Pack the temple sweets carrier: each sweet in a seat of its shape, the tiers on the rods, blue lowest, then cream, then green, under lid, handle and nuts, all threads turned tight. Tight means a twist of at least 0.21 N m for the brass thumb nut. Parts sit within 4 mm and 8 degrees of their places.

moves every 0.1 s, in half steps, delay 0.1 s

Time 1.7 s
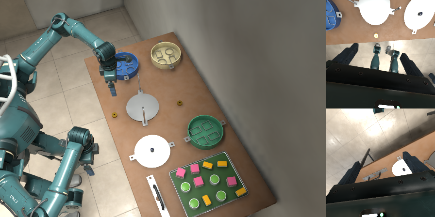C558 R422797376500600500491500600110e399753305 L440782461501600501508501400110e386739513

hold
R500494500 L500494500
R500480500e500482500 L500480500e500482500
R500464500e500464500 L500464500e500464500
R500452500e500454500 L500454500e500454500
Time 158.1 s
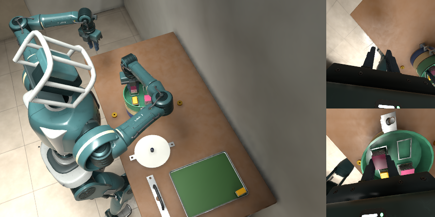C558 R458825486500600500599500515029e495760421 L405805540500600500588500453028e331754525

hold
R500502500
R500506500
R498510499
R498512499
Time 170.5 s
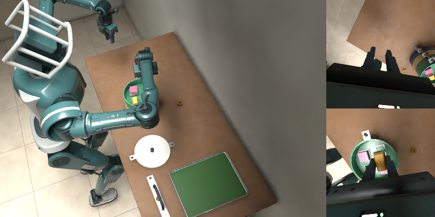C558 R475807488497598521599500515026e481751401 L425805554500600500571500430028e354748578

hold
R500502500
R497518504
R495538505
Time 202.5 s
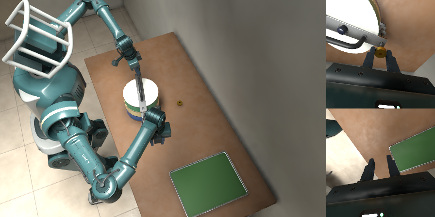C558 R489798395501600501599499516032e449755332 L464812505520598507469499595029e409741560

hold
hold
L500502500
L500506500500500502500
L500510500
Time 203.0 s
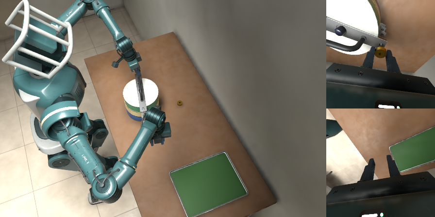C558 R489798395501600501599499516032e449755332 L464814505520598507469499595029e409742560

L500512500
L500512500
L498512500
L500512500
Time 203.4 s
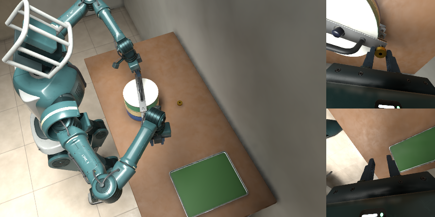C558 R489798395501600501599499516032e449755332 L464816505519598507469499595029e410743560

L500510500
L500510500
hold
hold
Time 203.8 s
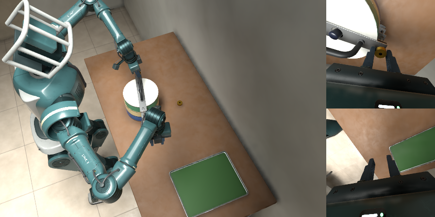C558 R489798395501600501599499516032e449755332 L464818505520598507469499595029e410744560

R502502502500502500510
R507510518502502500500
R513520537504504499500
R522534564506506499500
R528546583508508500500e552492545
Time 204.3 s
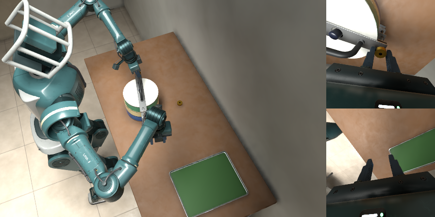C558 R490800399501600502599499514042e451755334 L464818505520598507469499595029e410744560

R532552594511508498500e557498552
R534552597513508498500e556504558
R533552599513510498500
R533554599513510498500
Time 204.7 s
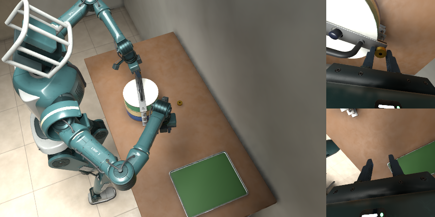C558 R496810417501600509600498508042e463754345 L464818505520598507469499595029e410744560

R533552599513508498500
R533552599513508498500
R535552601512510500500
R535554601512510500500
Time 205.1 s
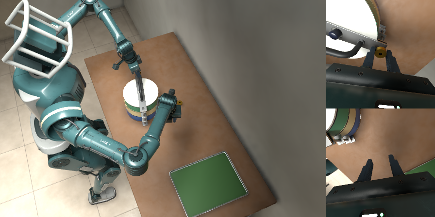C558 R503821438502599517600498502042e473758360 L464818505520598507469499595029e410744560

R535554599513510498500
R533552599513510498500
R533552599513508498500
R533552599512508500500
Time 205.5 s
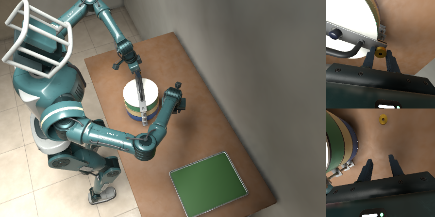C558 R510832459503597524600498494042e479765377 L464818505520598507469499595029e410744560

R534552595512508500500
R531548590510508500500
R525536570509508498500
R517524548506506499500
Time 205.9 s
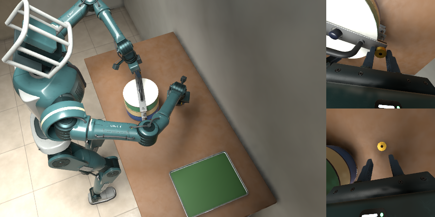C558 R516843479503595532599500489042e480774396 L464818505520598507469499595029e410744560

R510512522
R505504507502500498500
R502500500
hold
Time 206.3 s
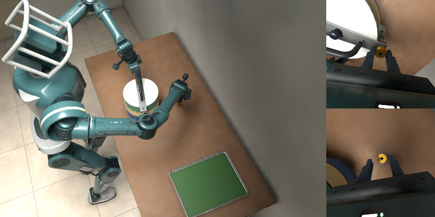C558 R518846485505594534599500486042e479777403 L464818505520598507469499595029e410744560

R500502500
R500514500
R502528498
R500540500
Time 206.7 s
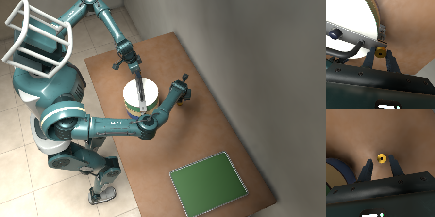C558 R518847485505594535599500486042e479777403 L464818505520598507469499595029e410744560

R502544500
R500540500
R500530500
R500516500
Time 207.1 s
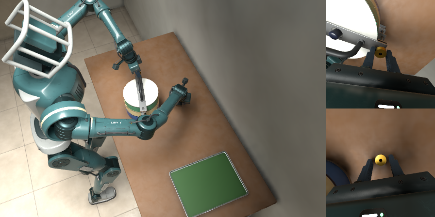C558 R518855485505594534599500486042e477782405 L464818505520598507469499595029e410744560

hold
hold
R500500498500500500460
R502500498500500500460
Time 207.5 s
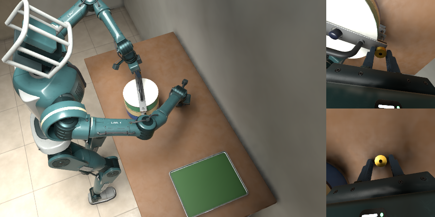C558 R518857485505594535599500486042e477783406 L464818505520598507469499595029e410744560

R502500500500500500461
hold
hold
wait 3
R500480500
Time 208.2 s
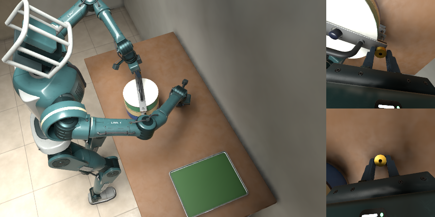C558 R519857485505594535599500486029e477783406 L464818505520598507469499595029e410744560

R500456500
R500430498e516458483
R496412497500498502500e515446476
R489402492498492502500
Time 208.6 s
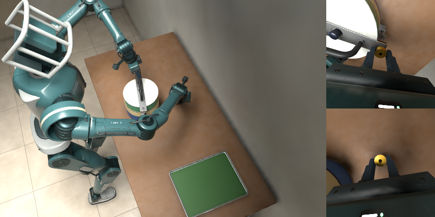C558 R518849485505594535599500486029e478778403 L464818505520598507469499595029e410744560

R480400488498486500500
R466408479498480500500
R453420470496472501500
R444440462496466501500
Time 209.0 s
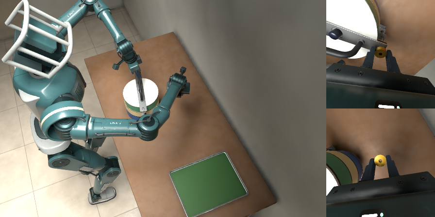C558 R514829482503594534600499495029e481767396 L464818505520598507469499595029e410744560

R439458461496464501500
R439472459496464501500
R439476459498462502500
R439478459500462502500
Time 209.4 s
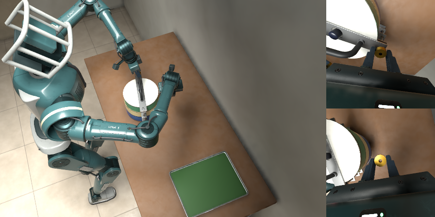C558 R502818474495595530598499520029e481762386 L464818505520598507469499595029e410744560

R439476459500462502500
R437476461500462502500
R439476461500462502500
R439480461502464502500
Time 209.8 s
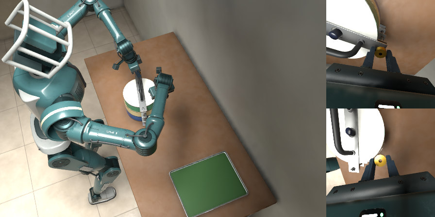C558 R489813465487595528589499545029e479760377 L464818505520598507469499595029e410744560

R441482459502464502500
R444490462503466505500e489492465
R449498467503468505500e489496471
R462512476502478502500
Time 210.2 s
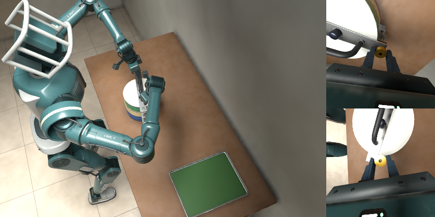C558 R477810457479595524575500567029e477759369 L464818505520598507469499595029e410744560

R476520485502486502500
R491516494
hold
hold
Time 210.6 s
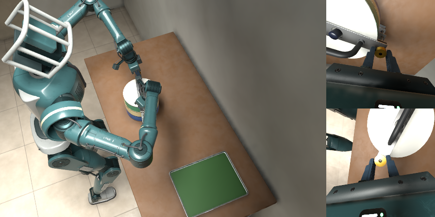C558 R471813453474594523566500575029e476760366 L464818505520598507469499595029e410744560

hold
R500500500
R500502500
R502506498
R502510498
R502512500
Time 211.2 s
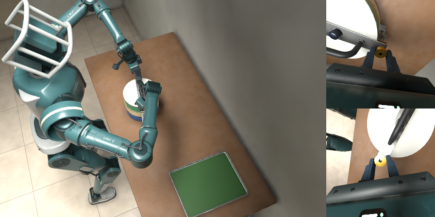C558 R471813453474594523566500575029e475761366 L464818505520598507469499595029e410744560

R500512500
R500512500
R500512500
R500512500
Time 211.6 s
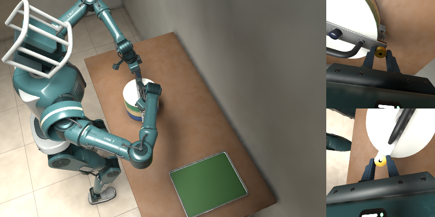C558 R471816453474594523566500575029e475762366 L464818505520598507469499595029e410744560

R500510500
R500506500
hold
R500504500500498500500
hold
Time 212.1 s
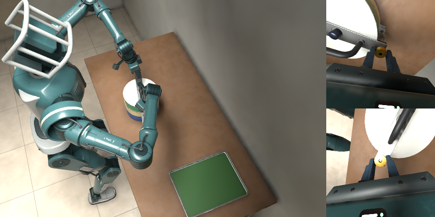C558 R471817453475594523566499575029e475762366 L464818505520598507469499595029e410744560

hold
R500500500 L500500500500500500500
hold
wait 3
R500500500500500500511 L500500500500500500511
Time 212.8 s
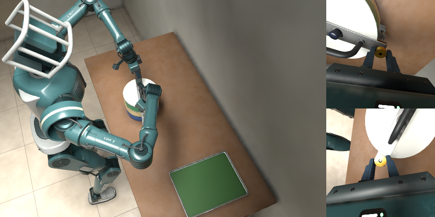C558 R471817453474594523566499575029e475763366 L464818505520598507469499595029e410744560

hold
hold
hold
R500502500498500498500 L500502500499500504500
